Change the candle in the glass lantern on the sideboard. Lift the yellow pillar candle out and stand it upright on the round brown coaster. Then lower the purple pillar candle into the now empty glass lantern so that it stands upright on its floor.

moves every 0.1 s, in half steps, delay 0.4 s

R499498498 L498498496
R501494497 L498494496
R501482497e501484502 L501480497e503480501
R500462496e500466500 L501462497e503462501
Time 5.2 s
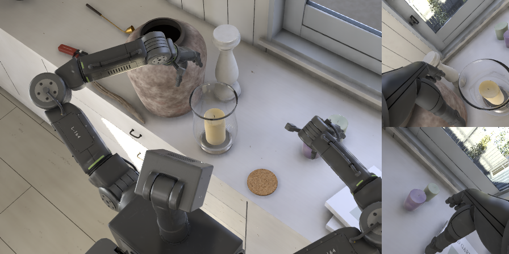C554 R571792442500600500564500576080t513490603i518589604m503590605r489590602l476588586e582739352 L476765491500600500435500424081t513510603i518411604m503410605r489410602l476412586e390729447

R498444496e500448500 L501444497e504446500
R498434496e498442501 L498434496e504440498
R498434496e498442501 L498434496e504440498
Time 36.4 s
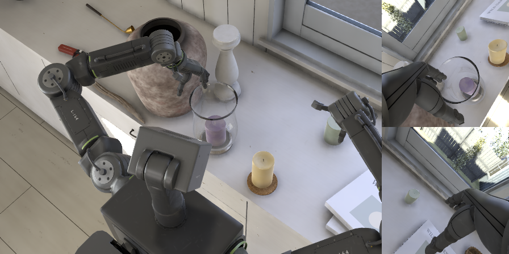C554 R582757432500600500564500576080t513490603i518589604m503590605r489590602l476588586e583716339 L479772482487598487414482452074t513504605i517419607m503417605r489417602l477418589e392737460

hold
hold
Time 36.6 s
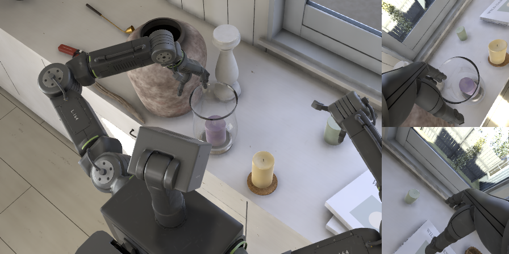C554 R582757432500600500564500576080t513490603i518589604m503590605r489590602l476588586e583716339 L479772482487598487414482452074t513504605i517419607m503417605r489417602l477418589e392737460

hold
hold
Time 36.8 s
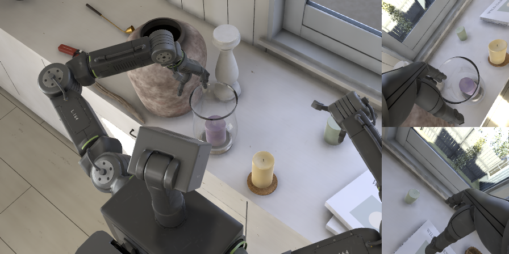C554 R582757432500600500564500576080t513490603i518589604m503590605r489590602l476588586e583716339 L479772482487598487414482452074t513504605i517419607m503417605r489417602l477418589e392737460

hold
hold
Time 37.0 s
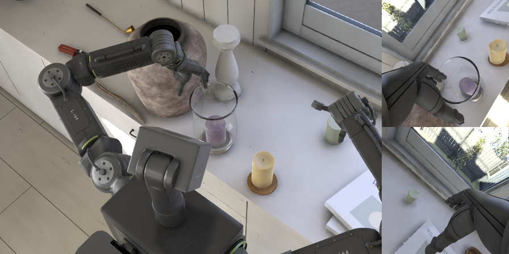C554 R582757432500600500564500576080t513490603i518589604m503590605r489590602l476588586e583716339 L479772482487598487414482452074t513504605i517419607m503417605r489417602l477418589e392737460

done
